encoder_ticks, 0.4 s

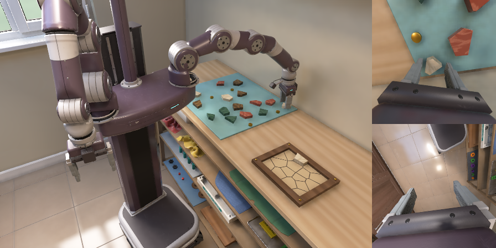R joints 31 -7 33 131 1 23 -17, 248 -300 1067, 0 0 -100, 26 96 0, 94. L joints 70 71 19 38 1 46 -14, 253 721 893, 5 9 -99, -85 53 0, 56. Torso joints 817. Base. Camera 847 -403 1645, -64 48 -60, 62 79 -2
2406,1965,2425,3537,2056,2315,1856,94,2850,2851,2269,2486,2064,2569,1891,56,817,0,0,2048

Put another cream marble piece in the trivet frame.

2406,1965,2425,3537,2056,2315,1857,94,2849,2857,2269,2483,2064,2565,1892,56,817,0,0,2048
